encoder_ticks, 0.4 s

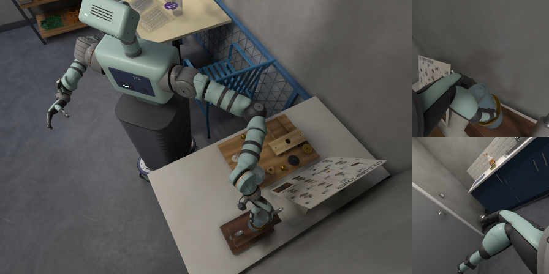R joints -46 37 17 139 67 -16 82, 297 -334 197, 67 73 -10, 69 -67 -28, 81, tips 13 -10 103, 18 89 104, 3 90 105. L joints 6 84 2 91 70 -93 148, 443 665 249, 52 8 -85, 22 -98 4, 41, tips 17 -12 105, 17 -65 105, 4 -66 105. Torso joints 291. Base. Camera 628 492 1115, -46 -13 -88, -31 95 3
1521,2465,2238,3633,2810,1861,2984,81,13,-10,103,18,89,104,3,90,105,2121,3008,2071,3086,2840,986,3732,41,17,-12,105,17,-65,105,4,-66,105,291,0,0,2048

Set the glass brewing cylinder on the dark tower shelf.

1521,2465,2238,3633,2810,1861,2983,81,13,-10,103,18,89,104,3,90,105,2159,3010,2037,3071,2836,986,3654,27,18,-43,96,17,-46,101,4,-56,103,291,0,0,2048
